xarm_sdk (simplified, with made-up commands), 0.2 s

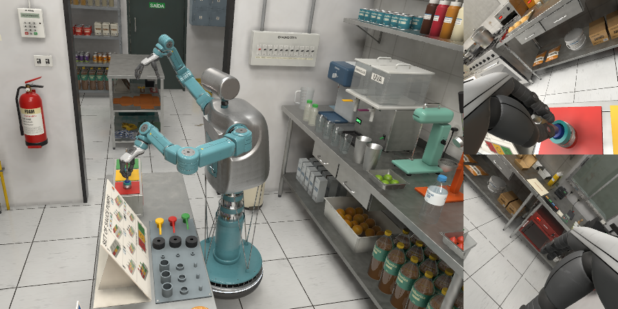R 403 -408 487, 0 0 -100, 100 0 0, 96, tips 15 -12 123, 21 106 124, 4 106 125. L 589 143 182, 7 -1 -100, -83 -56 -5, 2, tips 15 -38 124, 24 -53 126, 6 -56 125. Base. Camera 731 1739 1039, -34 -84 -42, -94 34 8
right.set_servo_cartesian([402.9, -408.4, 486.7, -179.8, 0.0, 90.0])
right.set_gripper_position(850)
right.move_thumb(15.0, -12.0, 123.1)
right.move_index(21.2, 105.6, 124.3)
right.move_middle(4.0, 106.3, 125.3)
left.set_servo_cartesian([589.1, 142.7, 181.7, -177.2, -2.6, -56.3])
left.set_gripper_position(16)
left.move_thumb(14.7, -37.7, 124.5)
left.move_index(24.0, -52.7, 125.8)
left.move_middle(5.7, -56.2, 125.1)
base.move(0.0, 0.0, 0.0)

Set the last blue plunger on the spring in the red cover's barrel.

left.set_servo_cartesian([589.3, 142.7, 174.5, -177.2, -2.6, -56.3])
left.set_gripper_position(0)
left.move_thumb(16.6, -48.0, 121.3)
left.move_index(22.4, -46.8, 123.8)
left.move_middle(5.7, -49.6, 122.0)
base.move(-0.1, 0.1, 0.0)
